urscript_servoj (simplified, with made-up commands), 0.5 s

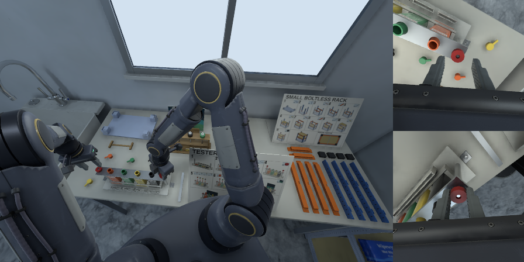R joints -27 43 1 117 -19 29 116, 346 -1 133, -6 15 -99, -94 -34 0, 25. L joints -28 45 -49 95 17 49 149, 494 264 179, 0 0 -100, 18 98 0, 44. Torso joints 593. Base. Head -25 52. Camera 41 -31 799, 56 -26 -79, -42 -91 0
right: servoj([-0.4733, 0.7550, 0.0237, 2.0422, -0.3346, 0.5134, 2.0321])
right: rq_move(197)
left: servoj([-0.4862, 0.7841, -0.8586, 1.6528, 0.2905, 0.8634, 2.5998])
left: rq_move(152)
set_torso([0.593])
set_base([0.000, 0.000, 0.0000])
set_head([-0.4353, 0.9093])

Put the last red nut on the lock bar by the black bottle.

right: servoj([-0.4748, 0.7541, 0.0221, 2.0414, -0.3358, 0.5117, 2.0333])
right: rq_move(218)
left: servoj([-0.5004, 0.8045, -0.8759, 1.6409, 0.3107, 0.8688, 2.6685])
set_base([0.000, 0.000, 0.0001])
set_head([-0.4332, 0.9086])
